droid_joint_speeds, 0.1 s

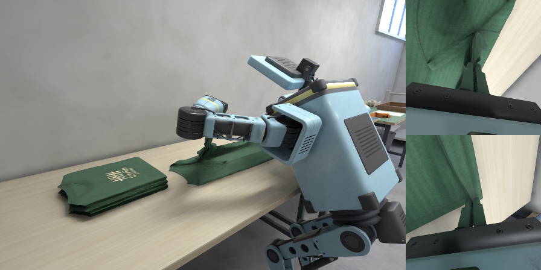R joints 143 46 -122 124 -120 63 -3, 533 -210 51, 52 0 -86, 86 0 52, 4. L joints 137 64 -98 130 80 -81 -11, 473 270 110, 35 0 -94, 92 22 34, 3. Torso joints 332. Base. Camera -356 982 484, 74 -61 -29, -63 -78 2

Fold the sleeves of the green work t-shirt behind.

[-0.10, 0.03, -0.03, 0.15, -0.35, 0.05, 0.25, 0.98, -0.20, 0.12, -0.07, 0.26, -0.38, 0.13, 0.44, 0.97, 0.000, 0.000, 0.000, 0.00]
